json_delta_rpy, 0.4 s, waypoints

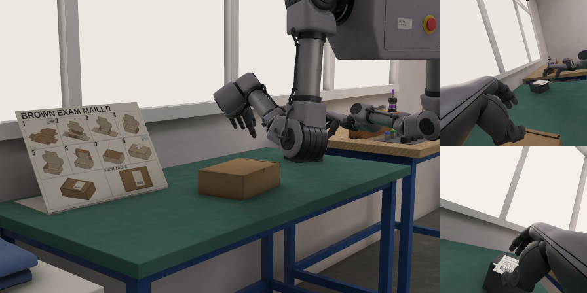R 577 -280 922, 64 32 -70, 76 -13 64, 42, tips 15 18 124, 23 75 126, 5 75 125, -13 76 122, -34 76 109. L 410 138 987, 18 -54 -82, -81 39 -44, 42, tips 15 -19 124, 23 -75 125, 5 -76 125, -13 -75 122, -34 -76 109. Base. Camera -1062 1153 1221, 84 -51 -16, -52 -85 0

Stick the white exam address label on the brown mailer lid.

{"right": {"position": {"x": 31.6, "y": -6.4, "z": -39.0}, "rotation": {"roll": -0.2, "pitch": -0.5, "yaw": -0.5}, "grip": 0.44, "thumb": {"thumb_x": -0.1, "thumb_y": -0.2, "thumb_z": 0.0}, "middle": {"middle_x": 0.0, "middle_y": 0.7, "middle_z": 0.1}, "ring": {"ring_x": -0.4, "ring_y": -0.1, "ring_z": 0.0}, "little": {"little_x": -0.4, "little_y": 0.1, "little_z": 0.0}}, "left": {"position": {"x": -0.2, "y": -0.2, "z": 0.0}, "rotation": {"roll": -0.1, "pitch": 0.0, "yaw": 0.0}, "thumb": {"thumb_x": 0.1, "thumb_y": 0.1, "thumb_z": 0.0}, "index": {"index_x": 0.0, "index_y": 0.3, "index_z": 0.2}, "middle": {"middle_x": 0.0, "middle_y": -0.4, "middle_z": 0.1}, "ring": {"ring_x": -0.3, "ring_y": -0.3, "ring_z": 0.0}, "little": {"little_x": -0.4, "little_y": -0.4, "little_z": 0.0}}}
